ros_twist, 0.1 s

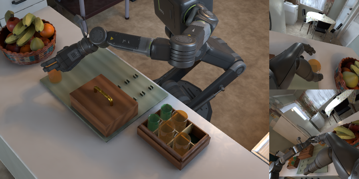R 455 -133 302, -14 97 -19, 99 14 -2, 96, tips 15 -12 123, 21 106 124, 4 106 125, -13 107 122, -28 104 102. L 698 133 121, 44 -66 -61, -83 -56 0, 74, tips 15 -2 124, 23 -91 126, 7 -92 125, -10 -40 66, -21 -39 59. Base. Camera 868 1167 1039, -31 -60 -73, -90 44 2

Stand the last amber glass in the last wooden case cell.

right_twist: {linear: {x: 0.000, y: 0.000, z: 0.000}, angular: {x: 0.00, y: 0.00, z: 0.00}}
right_gripper: {position: 0.096}
right_thumb: {thumb_x: 0.000, thumb_y: 0.000, thumb_z: 0.000}
right_index: {index_x: 0.000, index_y: 0.000, index_z: 0.000}
right_middle: {middle_x: 0.000, middle_y: 0.000, middle_z: 0.000}
right_ring: {ring_x: 0.000, ring_y: 0.000, ring_z: 0.000}
right_little: {little_x: 0.000, little_y: 0.000, little_z: 0.000}
left_twist: {linear: {x: 0.002, y: 0.000, z: -0.087}, angular: {x: 0.00, y: 0.00, z: 0.00}}
left_gripper: {position: 0.064}
left_thumb: {thumb_x: 0.000, thumb_y: -0.014, thumb_z: 0.000}
left_index: {index_x: 0.000, index_y: 0.011, index_z: 0.000}
left_middle: {middle_x: 0.000, middle_y: 0.010, middle_z: 0.000}
left_ring: {ring_x: 0.000, ring_y: 0.000, ring_z: 0.000}
left_little: {little_x: 0.000, little_y: 0.000, little_z: 0.000}
cmd_vel: {linear: {x: 0.000, y: 0.000}, angular: {z: 0.00}}
